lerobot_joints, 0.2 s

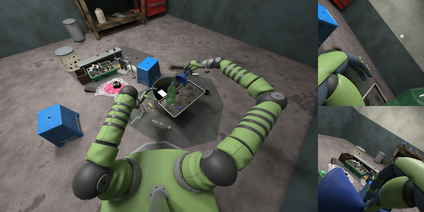R joints 55 63 71 80 -28 39 -59, 759 -298 597, 23 35 -91, 56 71 42, 13, tips 15 28 147, 22 55 144, 5 56 144. L joints -18 89 -37 81 -39 -89 111, 704 -30 406, -5 -100 -3, -100 5 -3, 115, tips 15 24 142, 23 -106 144, 6 -106 143. Torso joints 86. Camera 44 -7 1188, 56 -4 -83, -8 -100 0
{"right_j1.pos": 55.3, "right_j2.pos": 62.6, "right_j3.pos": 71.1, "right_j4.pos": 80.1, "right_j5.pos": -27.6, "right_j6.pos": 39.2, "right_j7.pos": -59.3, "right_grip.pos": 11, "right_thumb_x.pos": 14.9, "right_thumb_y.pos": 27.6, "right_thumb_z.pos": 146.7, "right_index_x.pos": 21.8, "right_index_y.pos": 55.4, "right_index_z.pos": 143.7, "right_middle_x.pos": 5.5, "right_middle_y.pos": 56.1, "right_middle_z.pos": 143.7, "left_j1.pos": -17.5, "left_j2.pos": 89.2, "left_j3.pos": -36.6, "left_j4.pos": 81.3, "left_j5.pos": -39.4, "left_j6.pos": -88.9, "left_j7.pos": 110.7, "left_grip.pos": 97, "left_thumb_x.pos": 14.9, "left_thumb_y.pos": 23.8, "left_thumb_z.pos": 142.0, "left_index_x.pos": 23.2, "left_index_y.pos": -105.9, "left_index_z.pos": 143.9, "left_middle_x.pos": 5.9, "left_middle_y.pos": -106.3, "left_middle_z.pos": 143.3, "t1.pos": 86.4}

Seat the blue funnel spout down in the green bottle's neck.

{"right_j1.pos": 52.0, "right_j2.pos": 61.2, "right_j3.pos": 70.3, "right_j4.pos": 74.5, "right_j5.pos": -21.5, "right_j6.pos": 46.4, "right_j7.pos": -50.0, "right_grip.pos": 0, "right_thumb_x.pos": 18.6, "right_thumb_y.pos": 56.6, "right_thumb_z.pos": 143.8, "right_index_x.pos": 19.8, "right_index_y.pos": 39.0, "right_index_z.pos": 136.6, "right_middle_x.pos": 5.3, "right_middle_y.pos": 44.2, "right_middle_z.pos": 137.3, "left_j1.pos": -17.5, "left_j2.pos": 89.2, "left_j3.pos": -36.6, "left_j4.pos": 81.3, "left_j5.pos": -39.4, "left_j6.pos": -88.9, "left_j7.pos": 110.7, "left_grip.pos": 98, "left_thumb_x.pos": 15.0, "left_thumb_y.pos": 24.0, "left_thumb_z.pos": 141.6, "left_index_x.pos": 23.3, "left_index_y.pos": -106.4, "left_index_z.pos": 144.1, "left_middle_x.pos": 5.9, "left_middle_y.pos": -106.1, "left_middle_z.pos": 143.3, "t1.pos": 86.4}
